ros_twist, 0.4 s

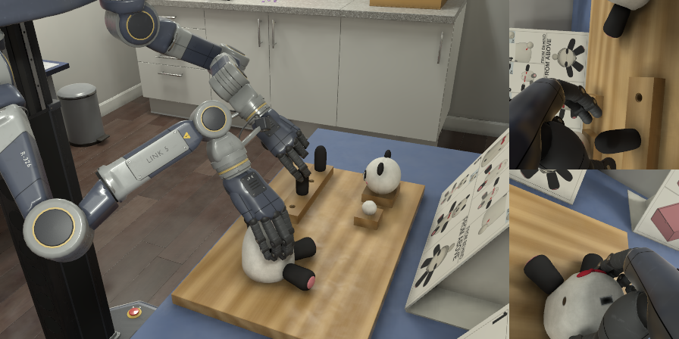R 533 -46 99, -3 9 -100, 94 -34 -6, 77, tips 17 5 125, 21 98 125, 4 97 125, -12 91 122, -28 92 108. L 497 185 118, 35 42 -84, -76 65 0, 49, tips 15 -14 125, 24 -78 125, 7 -79 126, -10 -40 66, -21 -40 59. Base. Camera 860 -716 654, -40 78 -48, 90 44 -4

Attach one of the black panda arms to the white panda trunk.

right_twist: {linear: {x: 0.002, y: 0.001, z: 0.000}, angular: {x: 0.00, y: 0.00, z: 0.00}}
right_gripper: {position: 0.062}
right_thumb: {thumb_x: -0.004, thumb_y: 0.000, thumb_z: 0.000}
right_index: {index_x: 0.003, index_y: -0.003, index_z: 0.000}
right_middle: {middle_x: 0.000, middle_y: 0.000, middle_z: 0.000}
right_ring: {ring_x: 0.000, ring_y: 0.000, ring_z: 0.000}
right_little: {little_x: 0.000, little_y: 0.000, little_z: 0.000}
left_twist: {linear: {x: 0.023, y: 0.026, z: -0.056}, angular: {x: 0.00, y: 0.00, z: 0.00}}
left_gripper: {position: 0.050}
left_thumb: {thumb_x: 0.000, thumb_y: 0.000, thumb_z: 0.000}
left_index: {index_x: 0.000, index_y: 0.000, index_z: 0.000}
left_middle: {middle_x: 0.000, middle_y: 0.000, middle_z: 0.000}
left_ring: {ring_x: 0.000, ring_y: 0.000, ring_z: 0.000}
left_little: {little_x: 0.000, little_y: 0.000, little_z: 0.000}
cmd_vel: {linear: {x: 0.000, y: 0.000}, angular: {z: 0.000}}
